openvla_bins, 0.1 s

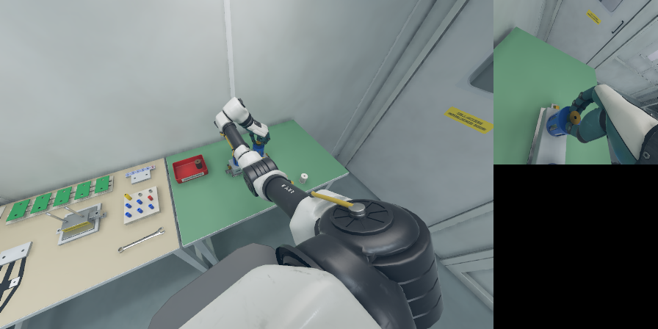R 58 -111 811, 0 63 77, 100 -6 4, 20, tips 17 29 124, 24 64 125, 6 65 126, -10 43 56, -22 42 51. Base. Head -34 50. Camera 701, 0 -64 -77

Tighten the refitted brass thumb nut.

128 128 127 128 106 102 70 128 127 128 128 130 128 128 130 128 128 128 128 128 128 128 128 128 128 128 128
